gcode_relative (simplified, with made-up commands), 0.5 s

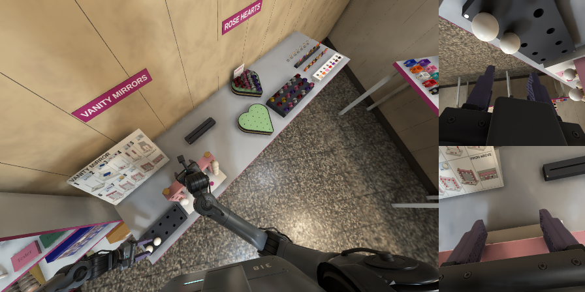R 411 131 279, 51 35 -78, 57 -82 0, 80. L 89 377 119, 4 -62 -78, 95 -22 22, 51. Base. Head -10 68. Camera 216 -10 987, 37 -6 -93, -17 -98 0

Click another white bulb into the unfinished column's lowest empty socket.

T2 G91 G1 X-23.9 Y24.8 Z-23.6 A4.1 B10.5 C3.0 S50.9
